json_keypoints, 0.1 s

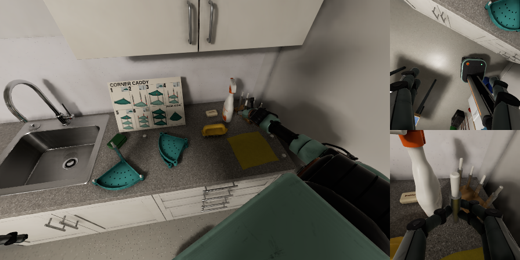R 552 -661 135, 70 -46 -55, -49 -87 10, 9, tips 0 -13 144, 12 15 146, -12 12 146. L 379 350 306, 0 0 -100, 0 -100 0, 126, tips 0 75 145, 12 -74 147, -12 -74 147. Base. Head -32 48. Camera 119 -43 739, 57 -35 -74, -53 -85 0
{"right": {"points": [468.0, -606.0, 201.9, 558.6, -648.3, 134.0, 544.4, -673.4, 137.0], "thumb": [0.0, -12.8, 144.2], "index": [11.5, 14.8, 146.2], "middle": [-11.5, 11.8, 146.0]}, "left": {"points": [379.4, 350.2, 425.9, 379.2, 277.1, 305.9, 379.2, 423.2, 305.8], "thumb": [0.0, 75.2, 145.4], "index": [11.5, -74.1, 146.5], "middle": [-11.5, -74.1, 146.5]}, "base": [0.0, 0.0, 0.000], "head": [-0.558, 0.837]}

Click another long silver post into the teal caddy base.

{"right": {"points": [443.4, -561.8, 201.5, 532.4, -604.8, 132.7, 523.8, -622.6, 135.6], "thumb": [0.0, 12.0, 131.1], "index": [11.5, -5.8, 136.6], "middle": [-11.5, -8.1, 136.8]}, "left": {"points": [379.9, 350.7, 425.5, 379.8, 277.5, 305.6, 379.8, 423.6, 305.5]}, "base": [0.1, 0.1, 0.000], "head": [-0.556, 0.837]}
